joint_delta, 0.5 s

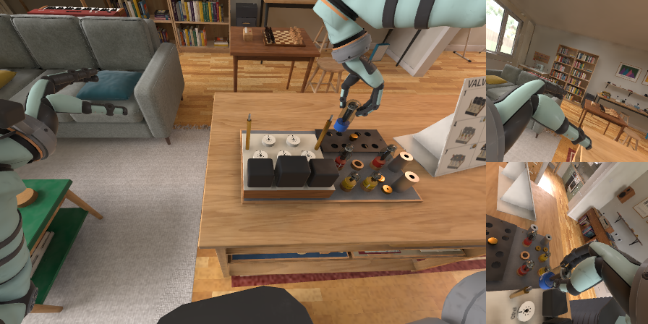R joints 127 66 -119 86 -124 147 -71, 477 -348 251, 0 -1 -100, -73 -68 1, 25, tips 13 20 104, 20 57 105, 4 58 105. L joints 38 32 -1 144 49 -95 123, 490 150 325, 59 -75 -30, -81 -53 -25, 81, tips 13 10 103, 18 -89 104, 3 -89 105. Torso joints 216. Base. Camera 156 -17 513, 61 -14 -78, -19 -98 3

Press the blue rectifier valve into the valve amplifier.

R493432577619488373467485t504529489i498481493m500489496 B500500500
